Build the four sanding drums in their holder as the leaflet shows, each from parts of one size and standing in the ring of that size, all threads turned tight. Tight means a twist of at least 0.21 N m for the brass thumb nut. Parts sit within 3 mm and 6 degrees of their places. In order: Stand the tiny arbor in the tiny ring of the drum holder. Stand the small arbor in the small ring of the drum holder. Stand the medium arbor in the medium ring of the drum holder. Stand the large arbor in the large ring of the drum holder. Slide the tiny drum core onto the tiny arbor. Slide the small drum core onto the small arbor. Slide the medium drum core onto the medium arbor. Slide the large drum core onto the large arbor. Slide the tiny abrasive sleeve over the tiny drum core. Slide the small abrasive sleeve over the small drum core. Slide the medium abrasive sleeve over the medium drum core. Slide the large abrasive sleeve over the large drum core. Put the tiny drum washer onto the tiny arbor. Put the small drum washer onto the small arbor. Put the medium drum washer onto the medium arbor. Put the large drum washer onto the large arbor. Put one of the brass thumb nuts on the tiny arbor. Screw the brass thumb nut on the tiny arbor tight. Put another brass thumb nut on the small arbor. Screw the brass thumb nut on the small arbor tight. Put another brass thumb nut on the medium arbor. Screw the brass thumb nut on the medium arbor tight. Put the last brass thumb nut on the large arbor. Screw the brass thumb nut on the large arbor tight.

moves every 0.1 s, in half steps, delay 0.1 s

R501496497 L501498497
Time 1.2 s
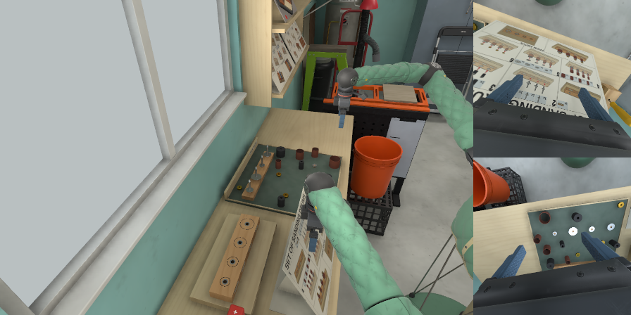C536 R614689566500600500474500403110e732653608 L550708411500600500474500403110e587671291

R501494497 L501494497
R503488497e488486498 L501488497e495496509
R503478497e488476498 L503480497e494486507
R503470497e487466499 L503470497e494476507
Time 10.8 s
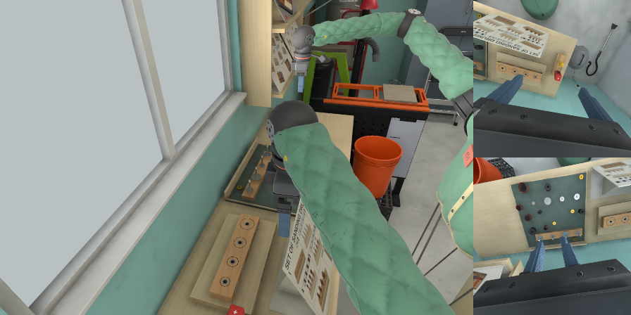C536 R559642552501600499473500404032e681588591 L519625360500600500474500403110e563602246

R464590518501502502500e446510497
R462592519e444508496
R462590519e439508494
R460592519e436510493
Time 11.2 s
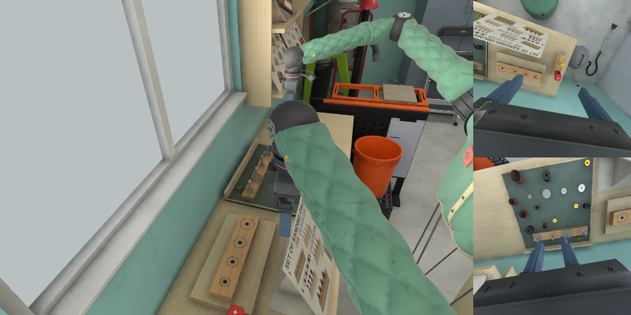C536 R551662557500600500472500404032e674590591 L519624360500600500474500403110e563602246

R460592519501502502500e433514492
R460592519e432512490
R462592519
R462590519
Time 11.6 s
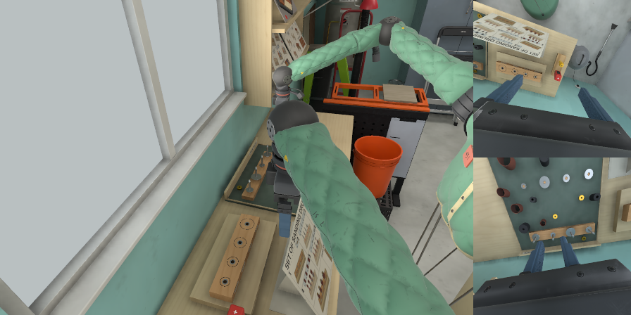C536 R541684562500600500471500404032e663593589 L519624360500600500474500403110e563602246

R463590520501502502500
R460592519e420528482
R460592519e417530479
R460592519500502500500e418534477
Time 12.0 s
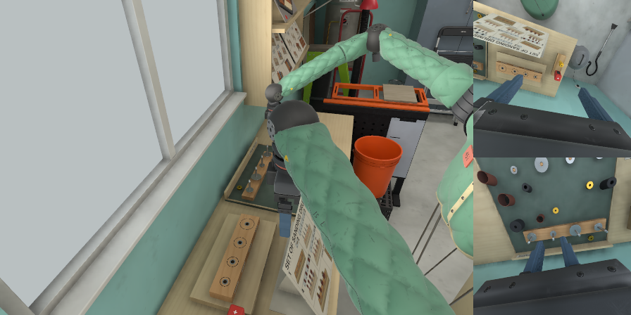C536 R532705567500600500471500404032e650599587 L519624360500600500474500403110e563602246

R462590519e425546478
R464584518e441574484
R468576516e453590488
R474568516501502502500e454578485
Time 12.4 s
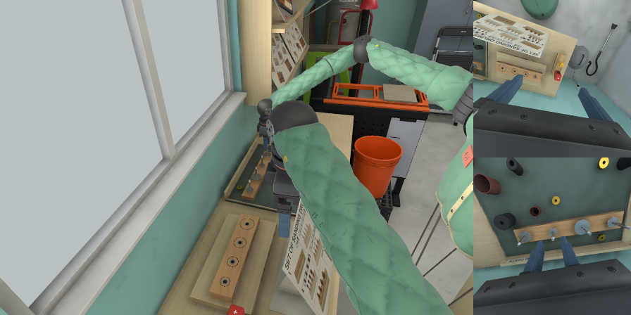C536 R523725571501600500470500405032e637609584 L519625360500600500474500403110e563602246

R480550513e455548482
R486534508
R490520502
R496508500
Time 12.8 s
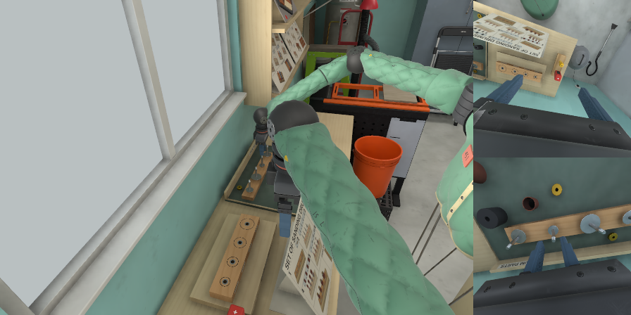C536 R519736574500600500469500405032e632620582 L519624360500600500474500403110e563602246

R500500500
hold
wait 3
R504494498
R504492498
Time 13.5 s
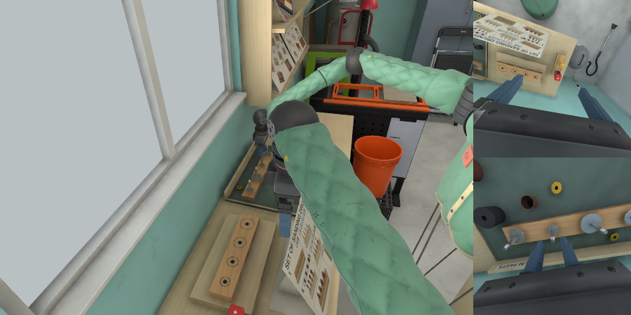C536 R518737574500600500469500405032e631621582 L519624360500600500474500403110e563602246

hold
hold
hold
R501510497
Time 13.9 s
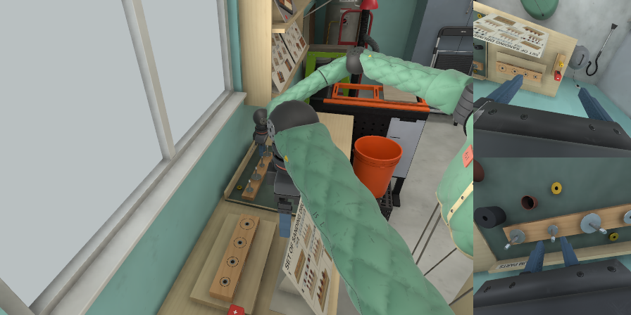C536 R519737574500600500469500405032e631621582 L519624360500600500474500403110e563602246

R501526497
R499544498
R499554498
R501552497
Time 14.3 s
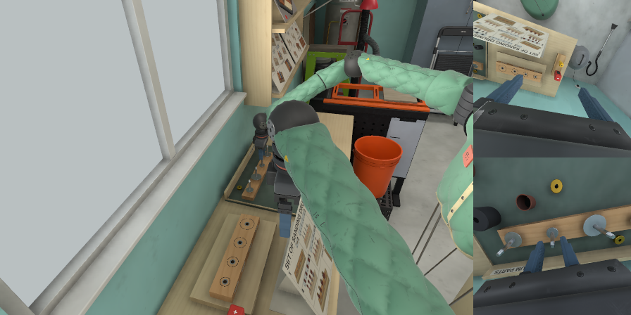C536 R518745574500600500469500405032e629624581 L519624360500600500474500403110e563602246

R501544497e465530480
R502532499
R504520498
R504508498
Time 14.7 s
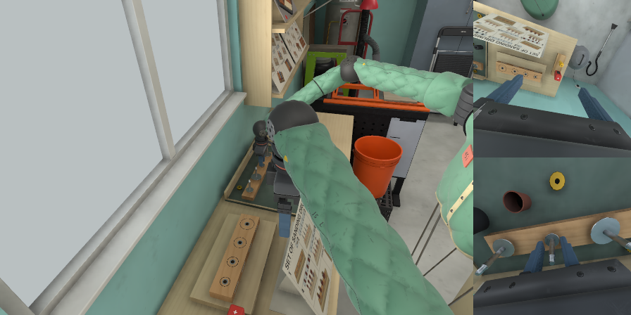C536 R518754574500600500469500405032e626629579 L519624360500600500474500403110e563602246

hold
hold
R502496499500502500468
hold
hold
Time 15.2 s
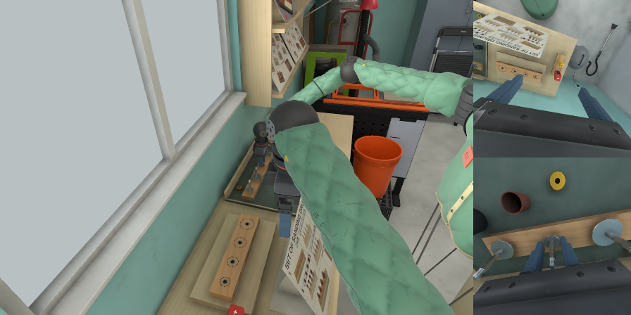C536 R518755574500600500468500405028e625630579 L519624360500600500474500403110e563602246

hold
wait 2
R502488499
R502478499
R501466497
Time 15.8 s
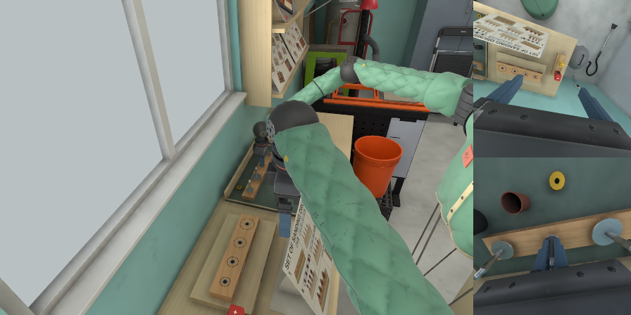C536 R518754574500600500468500405009e625629579 L519624360500600500474500403110e563602246

R504456494
R508448477
R511446456
R515446430e495474498
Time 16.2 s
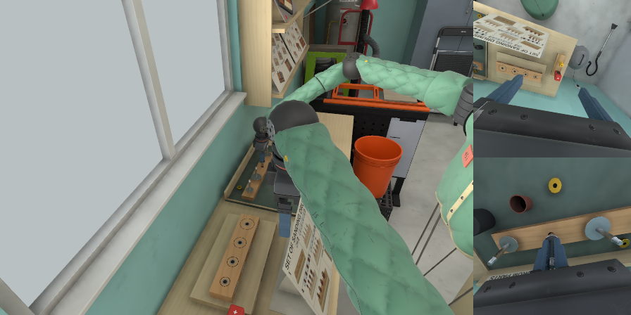C536 R519746572500600500468500405009e628625581 L519624360500600500474500403110e563602246

R519452413500498500500e487474495
R516458401e478478490 Le490500511
R509466400
R499472398
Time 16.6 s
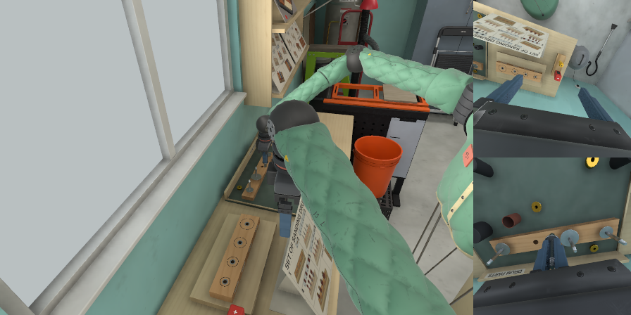C536 R522736554499600500469500405009e630618581 L519624360500600500474500403110e563601246

R490478397
R484486398e434494463
R480488398
R473488398500498500500
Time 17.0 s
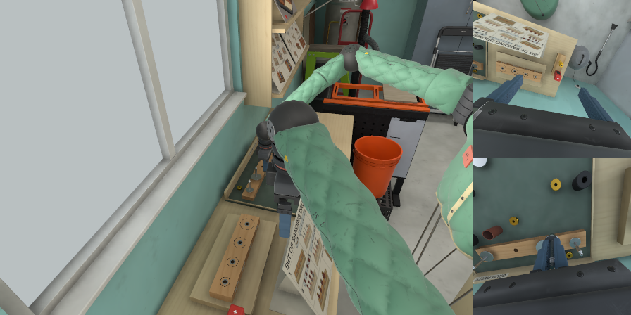C536 R520732531500600500469500405009e621615577 L519624360500600500474500403110e563602246

R471492399
R470496400
R468498401e423508442
R466496401e423506438
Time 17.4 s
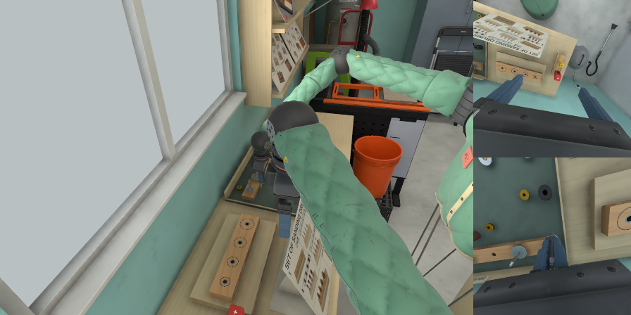C536 R513731509500600500470500405009e608615568 L519624360500600500474500403110e563602246

R466496401
R469498402
R468496401498498501500
R468498405e431514427
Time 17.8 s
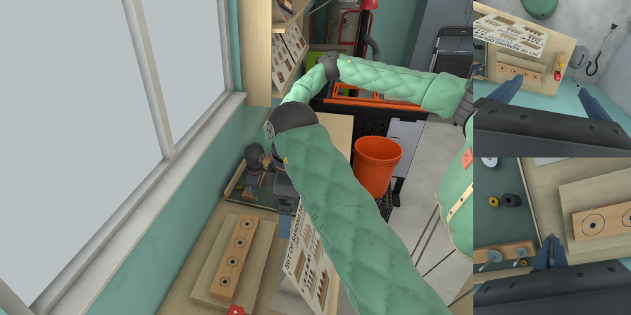C536 R505731486500600500470500405009e593616556 L519625360500600500474500403110e563602246

R468496401e432516423
R467494403e435522421
R469498402e439526420
R466496401500498500500e439524415
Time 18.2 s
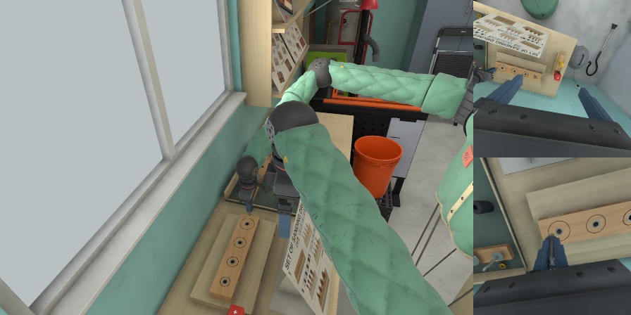C536 R497731465500600500470500404009e581617542 L519624360500600500474500403110e563601246

R467496403e445526413
R469496402e448524411
R469496404
R468496405
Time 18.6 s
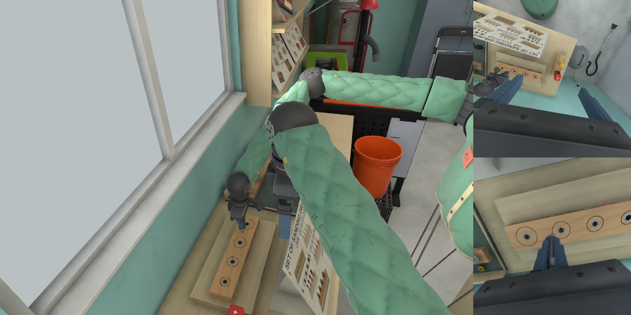C536 R489731443501600500471500404009e569620524 L519625360500600500474500403110e563601246

R467496405
R467496403
R468500405501498502500
R472504410e470530395
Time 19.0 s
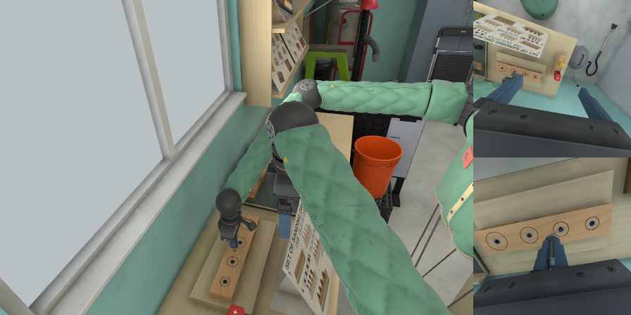C536 R481731421501600500471500404009e561624506 L519625360500600500474500403110e563601246

R474506420
R477508432
R485514450
R493516468
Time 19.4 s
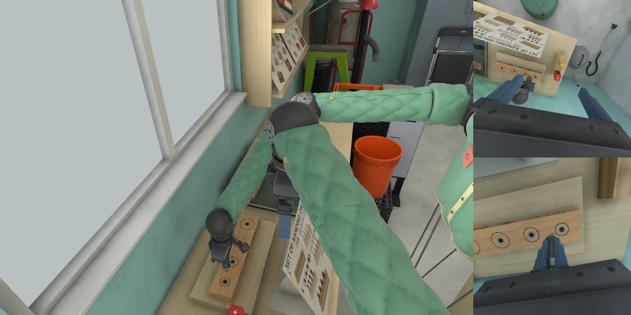C536 R474734403500600501472501404009e556628488 L519625359500600500474500403110e563601246

R498516486
R501508497
R503500501
R503496501
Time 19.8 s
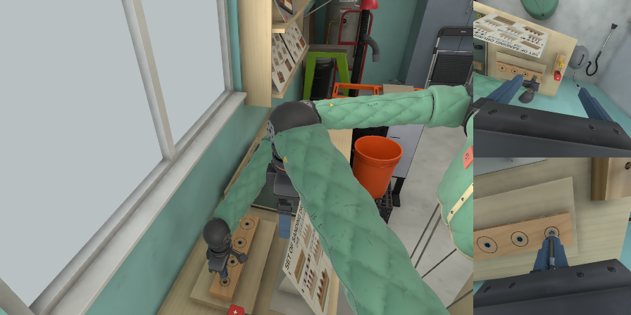C536 R473737398500600500472500404009e555632482 L519625360500600500474500403110e562601246

hold
hold
hold
R503496503
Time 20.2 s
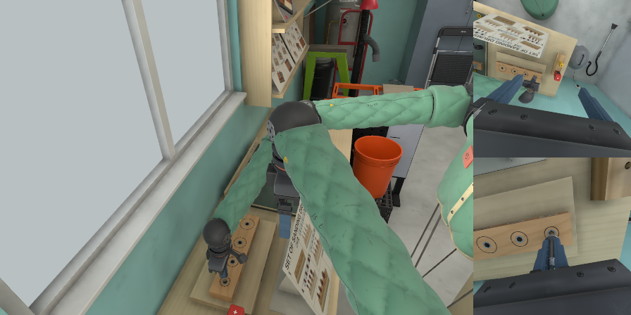C536 R473737398500600500472500404009e555632482 L519624360500600500474500403110e563601246

hold
hold
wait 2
R505498502
R505502502498498501500
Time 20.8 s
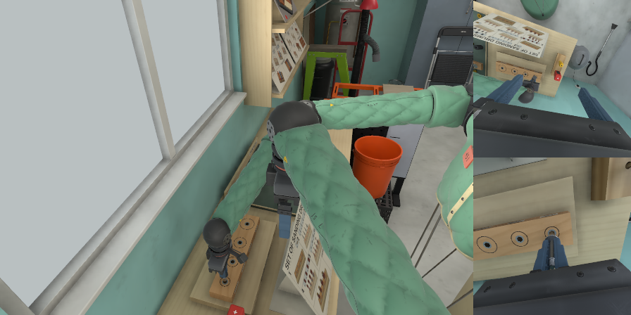C536 R473737398500600500472500404009e555632482 L519625360500600500474500403110e563601246

R503506503
R503506503
R503506501500500500500
R503506501
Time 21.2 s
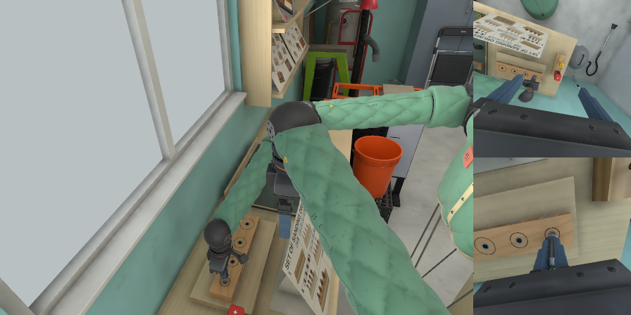C536 R473739398500600500473500404009e555633482 L519625360500600500474500403110e563601246

R503506501
R503506501
R503508501
R503508503
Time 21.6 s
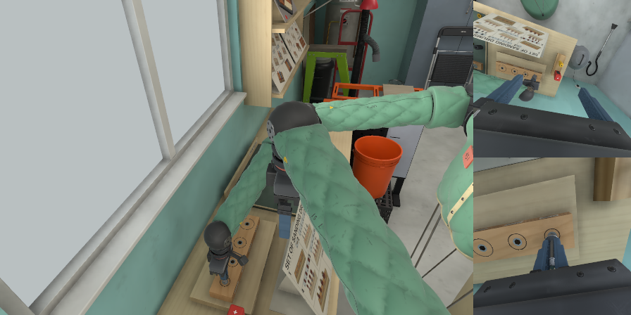C536 R473742398500600500473500404009e555634482 L519625360500600500474500403110e563601246

R503508503
R503508503
R504508500
R504506500
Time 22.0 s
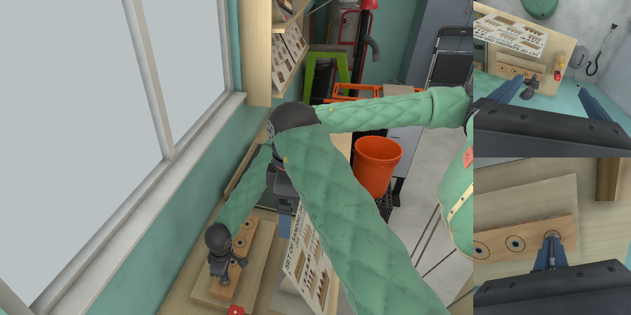C536 R473744398500600499473499404009e555636481 L519625360500600500474500403110e563601246

R503506503
R503508503
R503508503
R505506502
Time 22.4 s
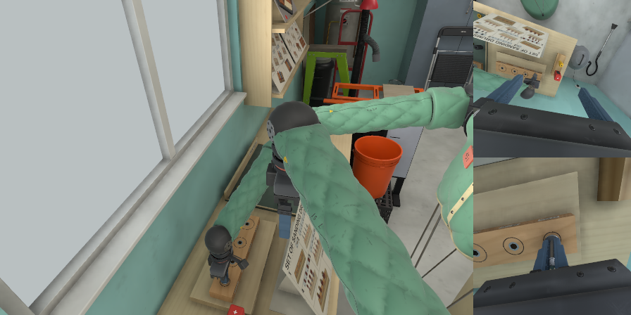C536 R473747398500600499473499404009e556638481 L519625360500600500474500403110e563601246

R505502502
hold
hold
R505496502500500500500
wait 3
R505496502500500500517
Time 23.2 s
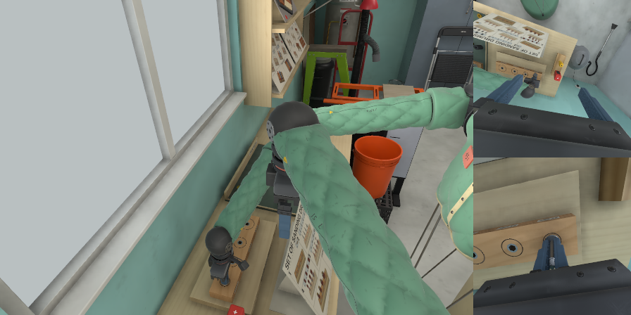C536 R473748398499600499473499404009e556639481 L519625360500600500474500403110e563601246

hold
hold
hold
hold
hold
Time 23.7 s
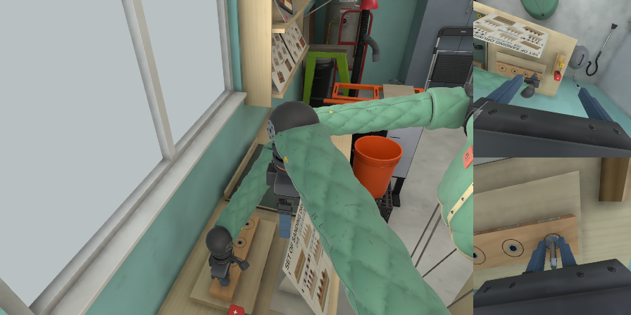C536 R473748398500600499473499404026e556639481 L519624360500600500474500403110e563601246

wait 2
R503486501
R503474501
R501458502
R503446501
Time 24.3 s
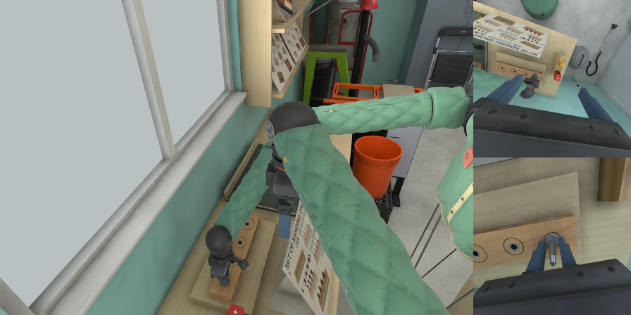C536 R473746398500600499473499404026e556637481 L519625360500600500474500403110e563601246

R503434501
R504428505
R506440528501500497500
R509462555501500497506
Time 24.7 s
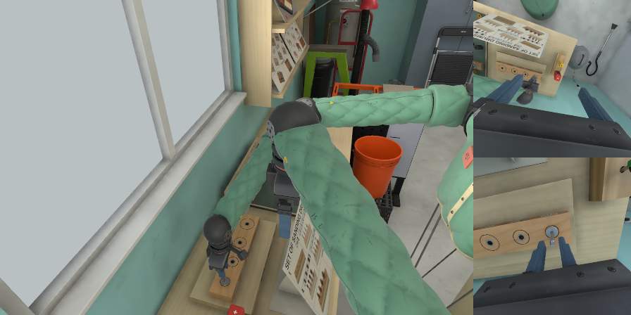C536 R473732398499600499473499404026e555629485 L519624360500600500474500403110e563601246

R511476580
R513484601
R514490607500502500500e518496562
R514494607e523496562
